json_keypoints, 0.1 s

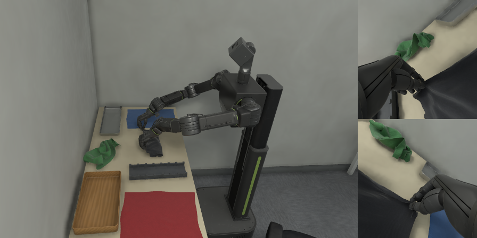R 594 -226 46, 5 14 -99, 100 0 5, 0, tips 13 32 105, 19 43 106, 3 39 105, -11 38 102, -23 40 92. L 588 -18 58, 5 -6 -100, -100 0 -5, 0, tips 13 -37 105, 18 -44 106, 3 -36 105, -11 -38 102, -23 -40 92. Base. Camera 636 1297 1069, -16 -84 -52, -99 14 7
{"right": {"points": [587.5, -242.6, 164.8, 584.1, -226.0, 45.6, 604.0, -226.0, 46.7], "thumb": [13.2, 32.2, 105.2], "index": [18.7, 42.6, 105.7], "middle": [3.0, 39.3, 104.9], "ring": [-10.8, 38.0, 102.0], "little": [-22.9, 39.7, 91.8]}, "left": {"points": [581.6, -11.3, 177.2, 578.1, -18.0, 57.0, 598.1, -18.0, 58.1], "thumb": [13.2, -36.8, 105.3], "index": [17.6, -44.4, 106.2], "middle": [2.7, -36.3, 104.6], "ring": [-10.8, -37.9, 102.1], "little": [-23.4, -40.0, 91.8]}, "base": [0.0, 0.0, 0.000]}

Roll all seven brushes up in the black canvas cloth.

{"right": {"points": [593.7, -242.7, 161.8, 590.2, -226.0, 42.5, 610.2, -226.0, 43.6], "thumb": [14.2, 46.9, 99.9], "index": [17.1, 34.1, 102.8], "middle": [3.4, 36.8, 103.7]}, "left": {"points": [589.1, -12.0, 174.3, 585.6, -18.7, 54.2, 605.6, -18.7, 55.2], "thumb": [16.1, -63.8, 93.0], "index": [16.1, -26.3, 97.9], "middle": [4.5, -31.5, 101.8], "little": [-23.4, -40.5, 91.7]}, "base": [0.0, 0.2, 0.000]}
